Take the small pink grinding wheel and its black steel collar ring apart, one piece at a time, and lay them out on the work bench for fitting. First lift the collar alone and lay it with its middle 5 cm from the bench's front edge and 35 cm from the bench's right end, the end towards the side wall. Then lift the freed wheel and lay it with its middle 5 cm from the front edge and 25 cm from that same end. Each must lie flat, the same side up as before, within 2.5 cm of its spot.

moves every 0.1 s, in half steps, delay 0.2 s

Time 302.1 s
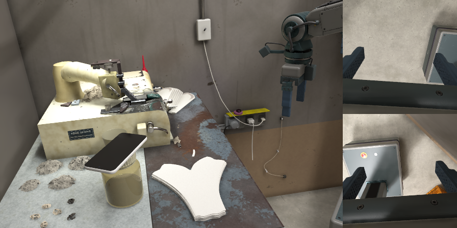C523 R693591604500600500561500579110e761566552 L577590450500600500561500579110e631506383

R502550500e500552500 L502548500e500552500
R502550500e500552500 L502548500e500552500
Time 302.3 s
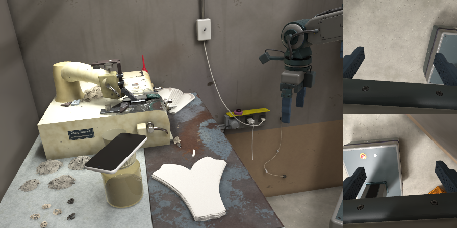C523 R693596604500600500561500579110e761571552 L577594450500600500561500579110e631510383

R502550500e498552500 L502548500e500552500
R502548500e498552500 L502546500e498550500
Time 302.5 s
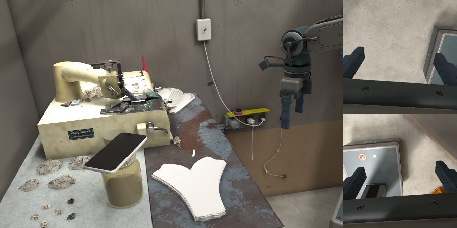C523 R693600604500600500561500579110e761575552 L577599450500600500561500579110e631515384

R502548500e498552500 L502548500e498550500
R502548500e500552500 L502548500e500552500
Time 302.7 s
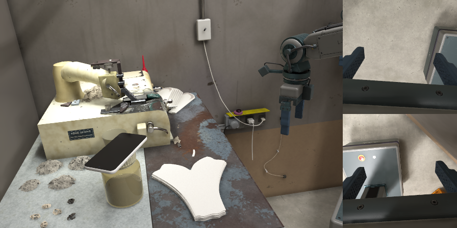C523 R693605604500600500561500579110e761579552 L577603450500600500561500579110e631519384

R502548500e500552500 L504548500e500552500
R502548500e500552500 L502546500e500550500
